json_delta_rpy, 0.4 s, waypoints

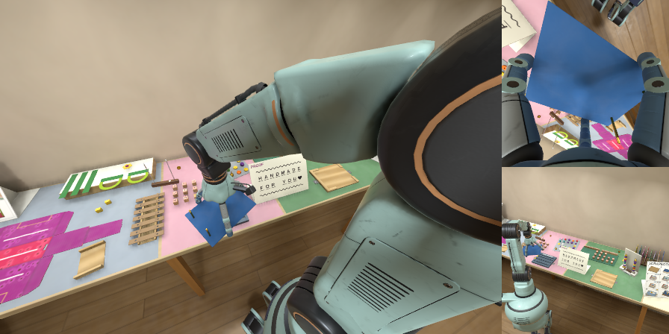R 305 -15 234, 4 -7 -100, 0 100 -7, 142, tips 0 -85 144, 76 43 144, -75 43 144. Base. Camera 32 149 682, 51 -54 -67, -73 -69 0

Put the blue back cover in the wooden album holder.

{"arm": {"position": {"x": -0.1, "y": 0.1, "z": 0.3}, "thumb": {"thumb_x": 0.0, "thumb_y": 1.5, "thumb_z": 1.1}, "index": {"index_x": -5.1, "index_y": -0.7, "index_z": 2.1}, "middle": {"middle_x": 5.0, "middle_y": -1.0, "middle_z": 2.0}}, "base": {"forward": -2.5, "left": -63.6, "turn_left": -3.2}}
